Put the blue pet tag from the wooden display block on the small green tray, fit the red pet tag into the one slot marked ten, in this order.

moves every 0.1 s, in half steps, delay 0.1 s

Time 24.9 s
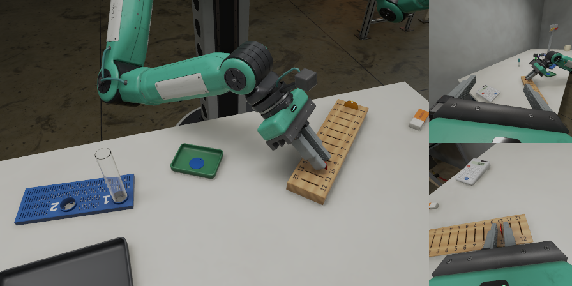C543 R547611353562568461446500416014e442610422 L626560400450511414419528551110e643608522

R496456503
R493442505
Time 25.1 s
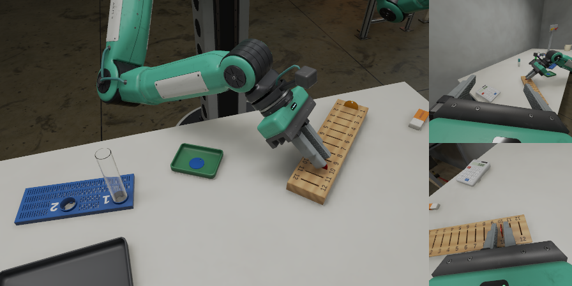C543 R546607353562568461446500416014e442609421 L626560400450511414419528551110e643608522

R477432513500500500513
R457426527
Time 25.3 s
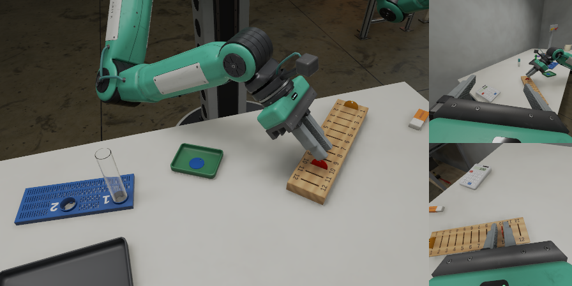C543 R545601354562568461446500416015e441607418 L626560400450511414419528551110e643608522

R437426539500500500518
R426432547e448486505
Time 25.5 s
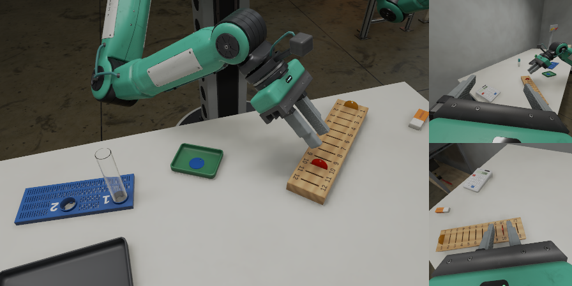C543 R540593357562568460446500416037e436605418 L626560400449511414419528551110e643608522

R426442547500498500512
R430450545
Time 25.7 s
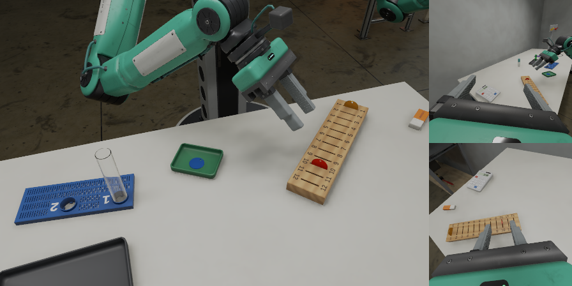C543 R532586362562568460446500416052e430603419 L625560400449511414419528551110e643608522

R442458538502500501505
R457470527
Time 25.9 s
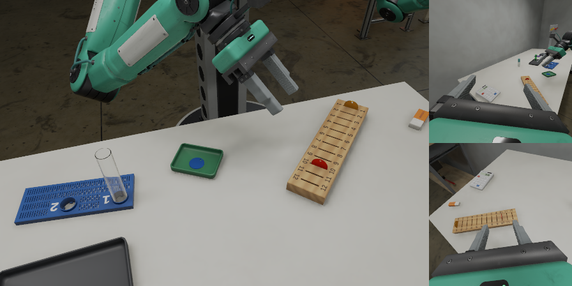C543 R525581366562568461446500416060e425602420 L626560400450511414419528551110e643608522

R474482516
R489492508
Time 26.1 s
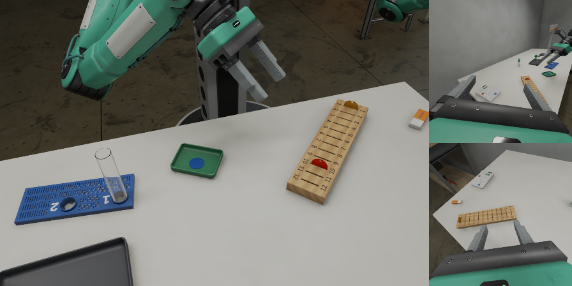C543 R522579369562568461446500416059e422601420 L625560400450511414419528551110e643608522

hold
hold
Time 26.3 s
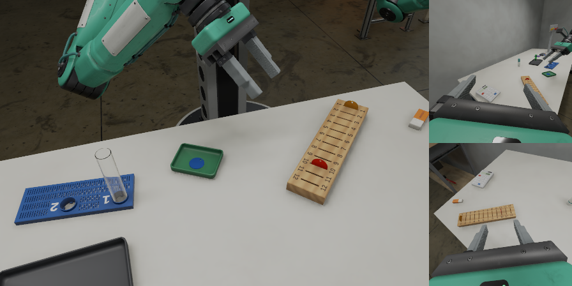C543 R521578369562568461446500416059e422600420 L625560400450511414419528551110e643608522

hold
hold
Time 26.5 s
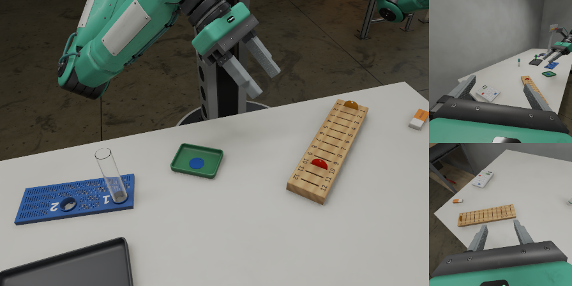C543 R521578369562568461446500416059e422600420 L625560400449511414419528551110e643608522

hold
hold
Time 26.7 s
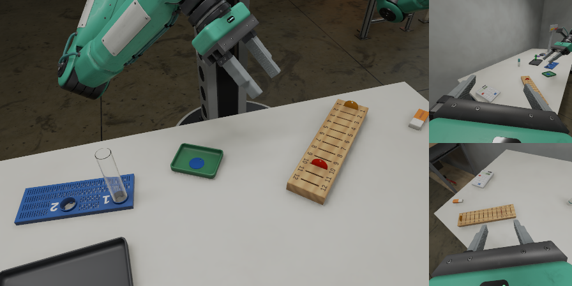C543 R521578369562568461446500416059e422600420 L625560400449511414419528551110e643608522

hold
hold
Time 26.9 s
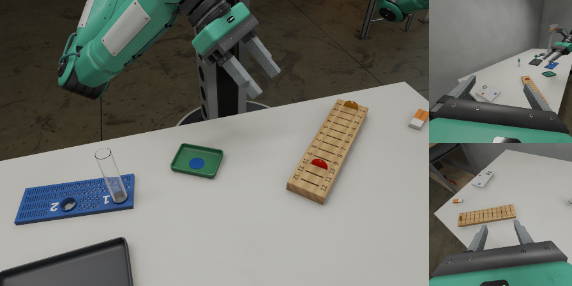C543 R521578369562568461446500416059e422600420 L625560400449511414419528551110e643608522

hold
hold
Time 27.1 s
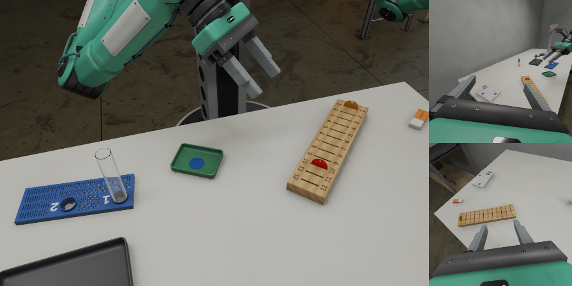C543 R521578369562568461446500416059e422600420 L625560400449511414419528551110e643608522

done
